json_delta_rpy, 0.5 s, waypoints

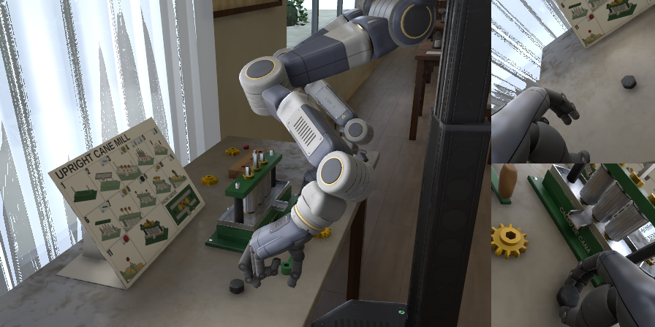R 234 30 19, 0 0 -100, 96 27 0, 25, tips 15 28 124, 24 69 125, 6 67 125, -10 40 63, -21 39 57. L 309 536 132, 0 0 -100, -100 1 0, 45, tips 14 -17 124, 24 -77 125, 6 -77 125, -10 -41 66, -21 -39 60. Base. Camera 241 1200 622, 15 -91 -37, -99 -15 -3

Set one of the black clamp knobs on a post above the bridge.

{"right": {"position": {"x": 19.2, "y": -8.7, "z": 63.9}, "rotation": {"roll": 0.0, "pitch": 0.1, "yaw": -0.4}, "grip": 0.11, "thumb": {"thumb_x": 1.3, "thumb_y": 15.4, "thumb_z": -4.1}, "index": {"index_x": -1.2, "index_y": -9.1, "index_z": -2.2}, "middle": {"middle_x": -0.1, "middle_y": -9.0, "middle_z": -3.0}, "ring": {"ring_x": 0.1, "ring_y": 0.9, "ring_z": -5.3}, "little": {"little_x": -0.1, "little_y": 1.1, "little_z": -3.8}}, "left": {"position": {"x": 0.1, "y": 0.1, "z": 0.1}, "thumb": {"thumb_x": 0.1, "thumb_y": 0.1, "thumb_z": 0.0}, "index": {"index_x": 0.0, "index_y": -0.6, "index_z": 0.6}, "middle": {"middle_x": 0.4, "middle_y": -0.1, "middle_z": -0.1}, "little": {"little_x": 0.3, "little_y": 0.0, "little_z": 0.1}}, "base": {"forward": -0.1, "left": 0.1, "turn_left": 0.0}}
